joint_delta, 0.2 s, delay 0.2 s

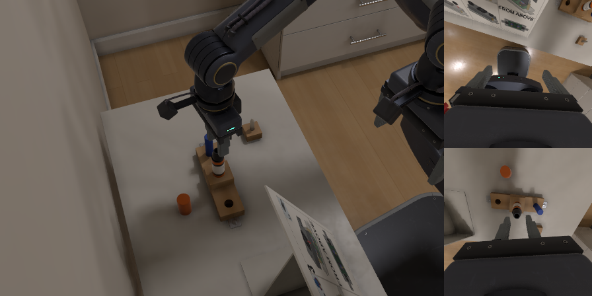R joints 9 39 5 73 -25 69 5, 560 -302 143, 0 0 -100, 0 -100 0, 33. L joints -48 28 -3 81 -13 86 48, 376 -38 317, 0 0 -100, 0 -100 0, 110. Torso joints 493. Camera 815 228 951, -26 -52 -82, -87 49 -3

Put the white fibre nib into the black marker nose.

R551410491633504441465500
